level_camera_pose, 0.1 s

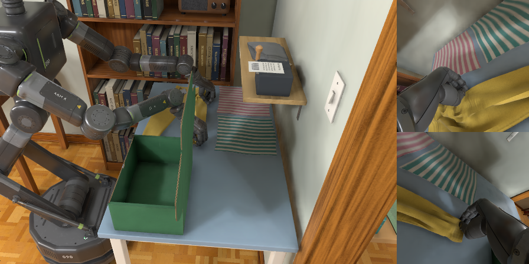R 6 849 1016, -3 100 1, 97 3 -25, 0, tips 15 46 120, 18 59 125, 5 56 123, -12 56 122, -28 57 109. L 50 849 1304, -3 100 -1, -99 -3 -11, 0, tips 15 -52 118, 22 -55 124, 4 -54 122, -12 -54 122, -27 -56 109. Base. Camera 1623, 1 62 78, 100 -1 0
R502712504497600501597503475000t500500500i500500500m500500500r500500500l500500500 L513712576497600499401497489000t500500500i500500500m500500500r500500500l500500500 B500500500

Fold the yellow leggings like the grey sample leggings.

R501713504497600501597503475000t506530482i502477490m500492497r500498500l501498500 Lt505478486i497521490m501508497r500502500l500502500
